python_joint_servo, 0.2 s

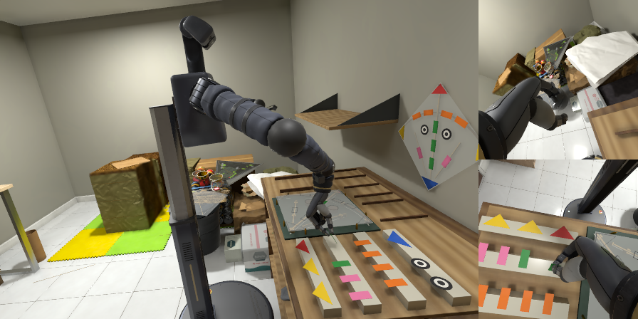R joints 54 57 -93 96 66 -76 -99, 399 -385 938, 32 -50 -80, -77 36 -53, 0, tips 15 42 123, 17 53 125, 6 44 67, -10 41 59, -21 40 53. L joints 70 77 -84 122 53 -108 134, 399 439 1144, 0 0 -100, 0 -100 0, 33, tips 15 -23 125, 24 -71 126, 6 -71 125, -10 -40 66, -21 -39 59. Torso joints 921. Base. Camera 19 -1043 1427, 15 95 -27, 98 -18 -11
right.servo_j([0.949, 0.999, -1.621, 1.679, 1.149, -1.335, -1.723])
right.gripper.move(0.000)
right.move_thumb(0.015, 0.042, 0.123)
right.move_index(0.017, 0.053, 0.125)
right.move_middle(0.006, 0.044, 0.067)
right.move_ring(-0.010, 0.041, 0.059)
right.move_little(-0.021, 0.040, 0.053)
left.servo_j([1.214, 1.342, -1.459, 2.137, 0.921, -1.882, 2.343])
left.gripper.move(0.033)
left.move_thumb(0.015, -0.023, 0.125)
left.move_index(0.024, -0.071, 0.126)
left.move_middle(0.006, -0.071, 0.125)
left.move_ring(-0.010, -0.040, 0.066)
left.move_little(-0.021, -0.039, 0.059)
torso.move(0.921)
base.move(0.000, 0.000, 0.000)

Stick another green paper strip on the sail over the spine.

right.servo_j([0.940, 0.891, -1.565, 1.619, 1.181, -1.338, -1.329])
right.move_thumb(0.016, 0.049, 0.121)
right.move_index(0.018, 0.045, 0.122)
right.move_middle(0.006, 0.044, 0.066)
right.move_ring(-0.010, 0.042, 0.057)
right.move_little(-0.021, 0.040, 0.052)
left.servo_j([1.211, 1.341, -1.461, 2.136, 0.918, -1.879, 2.344])
left.move_index(0.024, -0.070, 0.126)
left.move_middle(0.006, -0.070, 0.125)
torso.move(0.922)
